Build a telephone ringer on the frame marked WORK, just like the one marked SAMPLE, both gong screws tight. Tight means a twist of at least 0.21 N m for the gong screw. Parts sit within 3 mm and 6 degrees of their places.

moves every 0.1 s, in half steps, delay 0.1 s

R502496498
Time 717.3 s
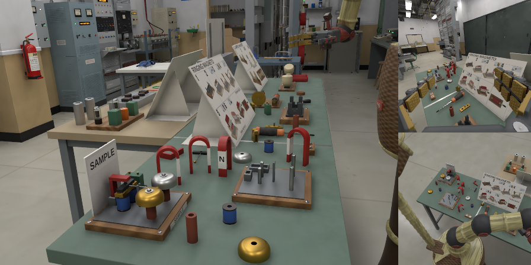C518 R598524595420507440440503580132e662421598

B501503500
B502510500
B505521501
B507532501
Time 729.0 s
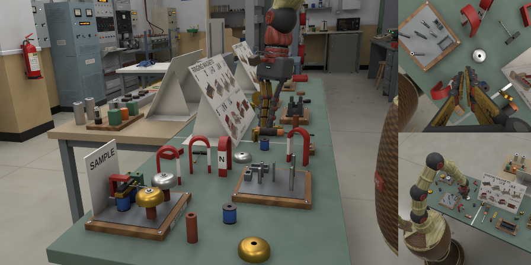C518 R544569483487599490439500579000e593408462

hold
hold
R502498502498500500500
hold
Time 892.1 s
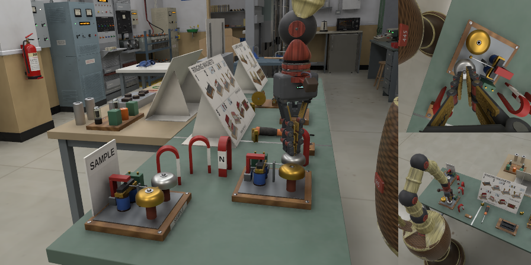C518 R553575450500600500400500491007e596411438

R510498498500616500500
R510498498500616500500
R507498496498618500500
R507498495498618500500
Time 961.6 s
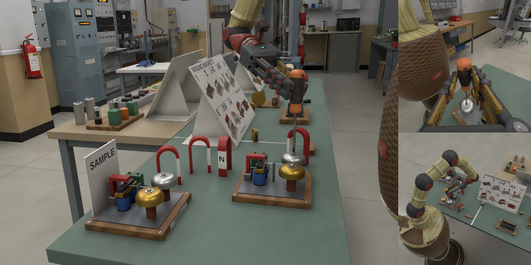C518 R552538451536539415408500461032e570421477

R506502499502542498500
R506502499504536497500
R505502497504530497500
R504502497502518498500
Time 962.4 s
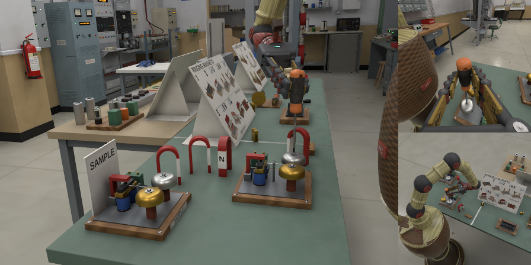C518 R553538452511539408401500488032e580417483

R501500496502500500500
R501498496504494497500
R501492496
R501486496502496500500
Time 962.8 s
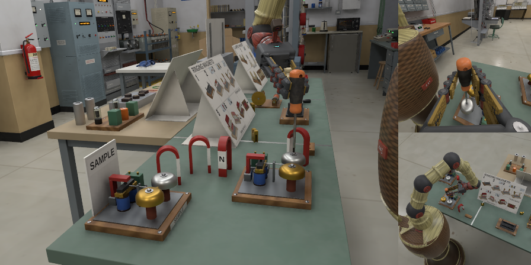C518 R553538452512539409401500487032e579417483

R502476491502496500500
R498472482500492500500
R489476457500480500500
R481482434500466500500
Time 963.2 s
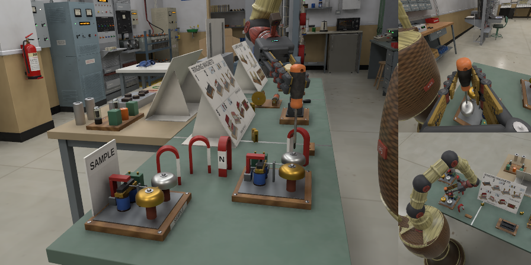C518 R553535449517540410402501482032e579414480

R474488422500460500500
R477492425500462500500
R487496444498472500500
R493498465498482500500
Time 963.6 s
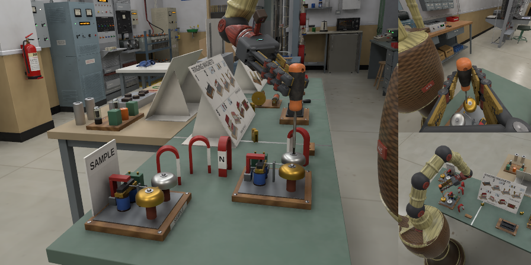C518 R548533435540540418410502456032e569415467

R499498484498492500500
R501498496
hold
hold
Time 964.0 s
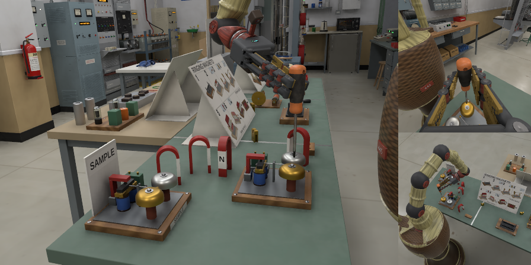C518 R547533432545540420413501451032e565416463

hold
hold
R502504502500502500500
R501512504500504500500
R501516504500506500500
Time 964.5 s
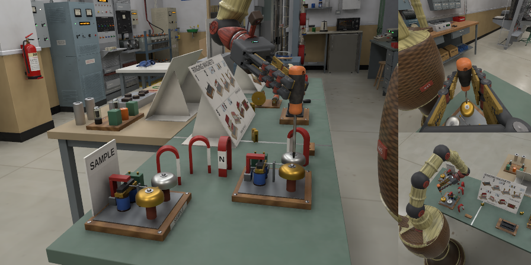C518 R547534432544540420412501452032e565416463

R499514504
R500508502
R502506500
R504504497
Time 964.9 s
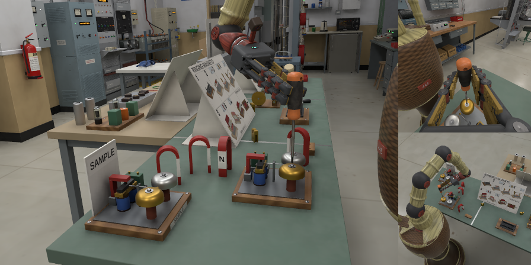C518 R546537433543539419411501454032e564419465

R504504499
R502504500
R502504500
hold
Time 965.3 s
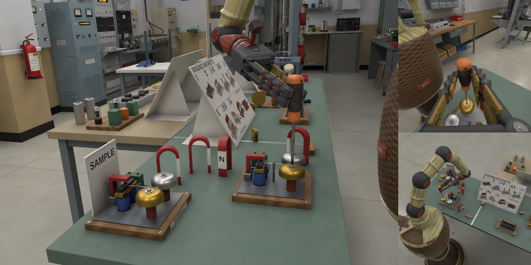C518 R546538433543540419411501454032e564419465

R504502499
hold
hold
R504502497502510500500
R504502499502520500500
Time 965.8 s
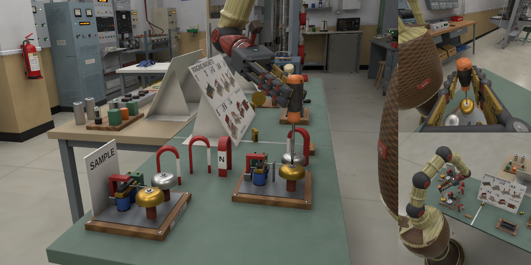C518 R546538433542539418411501454032e564420466

R506502501500530500500
R508502500500536500500
R508502500502540500500
R508502498502540500500
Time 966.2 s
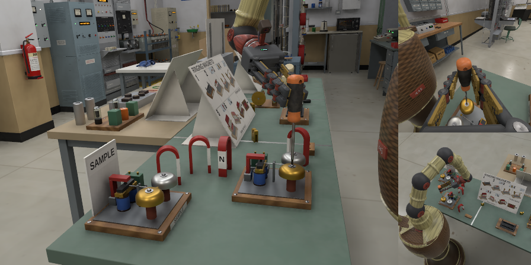C518 R547538433524539411403501474032e569418470

R506502499502540498500
R506502499502540498500
R506502499502540498500
R508502498502540498500
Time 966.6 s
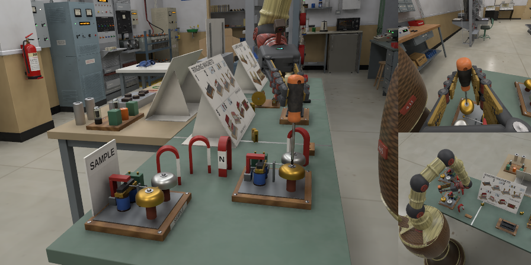C518 R548538433500539408400500501032e577414474

R507502496502540498500
R507502496502540498500
R505502497501542496500
R505502497501542496500e530486508
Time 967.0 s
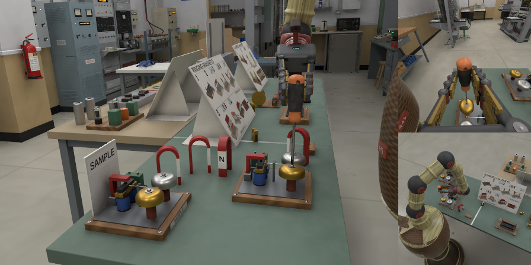C518 R549538433476539411404500526032e585411476

R505502497501536496500
R504502497501528496500
R504502499499518496500
hold
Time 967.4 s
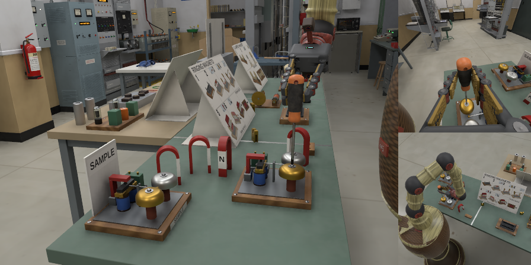C518 R550539433458539418411500546032e591408477

hold
R502502498502504498500
hold
R503500495502500498500
R502500498502496500500
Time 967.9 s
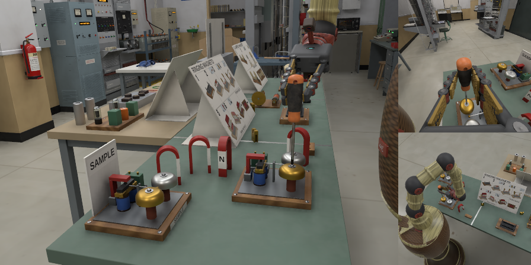C518 R550539433457539418412501547032e592409478

R502496498502494500500
R502490498502494500500
R502482502502498498500
R504474511503500495500
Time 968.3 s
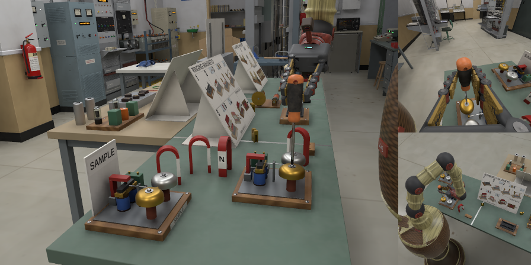C518 R550538433460539417410501544032e591408477

R505480534503502485500
R505494564506504470500
R503510595509508455500
R503518618514512446500
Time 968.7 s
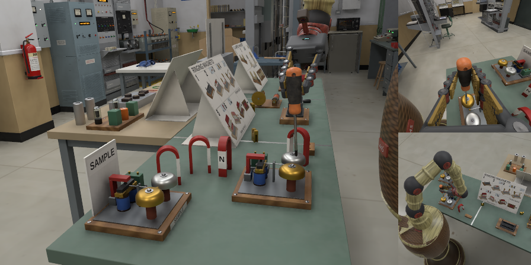C518 R550535439463545419411509545032e595403476

R503522630517514442500
R506522633521516441500
R506522633523520442500
R506520631526524444500
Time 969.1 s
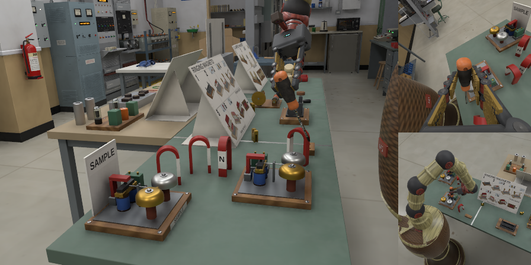C518 R551540465477564427425536555032e596400480

R506520631528526446500
R506520631530526445500
R504520634533528449500
R504520634535530450500
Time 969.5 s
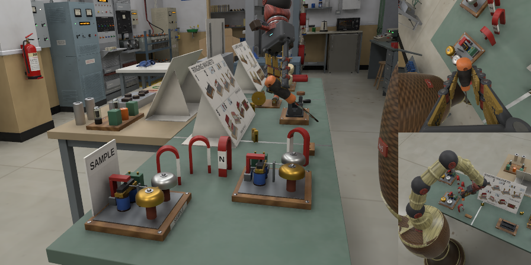C518 R552544491494581442453549573032e594402485

R504520634538532454500
R506518633540532457500
R506518633543532461500
R506518633546534462500
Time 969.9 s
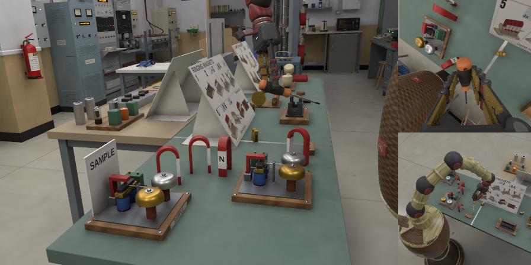C518 R553548515510590458481543589032e590407490

R504538613546534464500
R504572581549534468500
R502606542542528475500
R501624516526516487500
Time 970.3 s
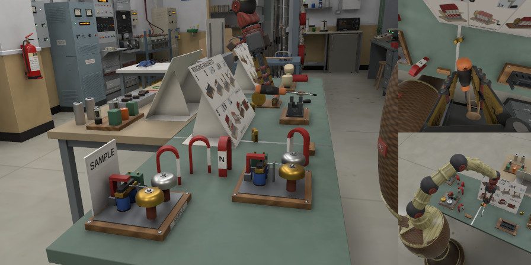C518 R554557541528595484515512598032e583417495

R500622502
R504612497
R504590497
R504564497
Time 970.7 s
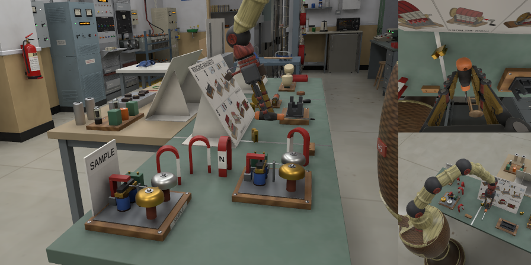C518 R554581544534594492522501598032e576434500

R501542496
R501526496
R501514496
R502504498
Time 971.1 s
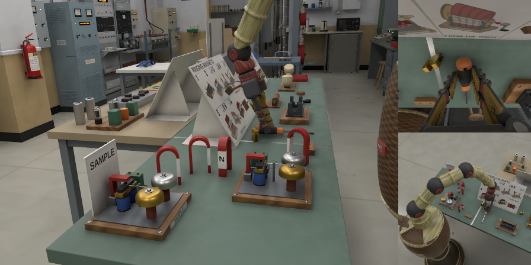C518 R554592544533594492522501598032e574442502

hold
hold
R502498498502500500511
hold
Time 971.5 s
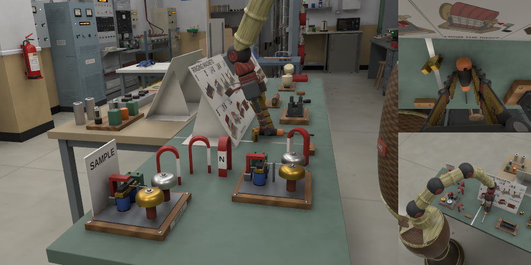C518 R554593544533594492522500598032e574443502

hold
hold
hold
hold
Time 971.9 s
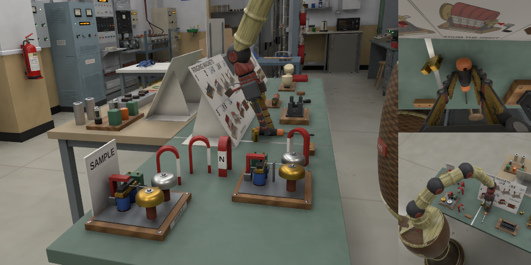C518 R554593544534594493522500598039e573443502

hold
hold
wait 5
R502494498
hold
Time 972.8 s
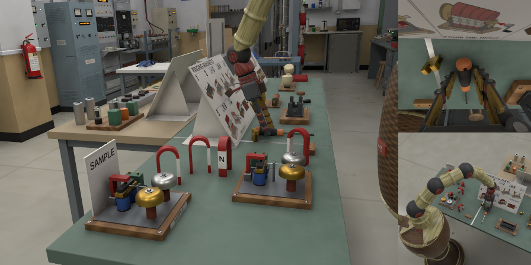C518 R554593544534594493522500598043e573443502

hold
hold
R502482498
R502464498
R500440498
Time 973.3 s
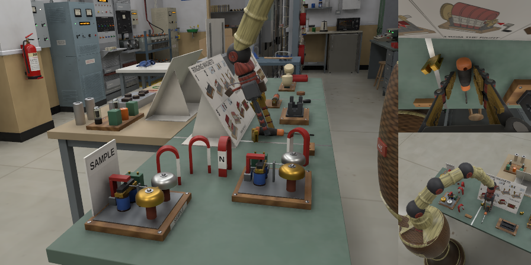C518 R554592543534594493522500598043e573442501

R499424496
R494406499
R490396500
R490400500
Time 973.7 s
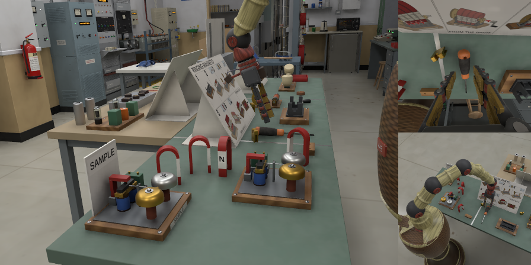C518 R553578544533594493522499598043e576432498

R490410500
R492432500
R494452501
R500476498
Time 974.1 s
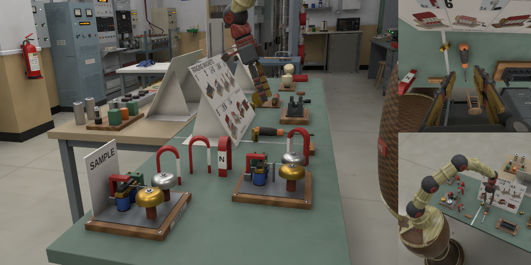C518 R551561544533594493522499598043e579421494

hold
hold
hold
hold
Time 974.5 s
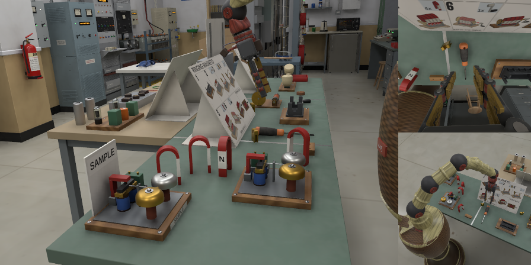C518 R550558544533594493522500598043e579420493

hold
hold
hold
hold
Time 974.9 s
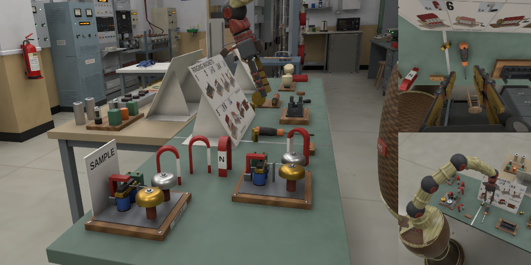C518 R551558544534594493522500598043e579420493

hold
hold
hold
hold
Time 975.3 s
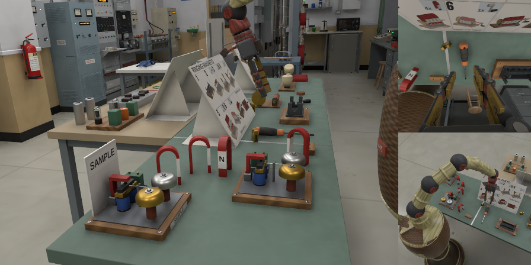C518 R551558544534594493522500598043e579420493

done
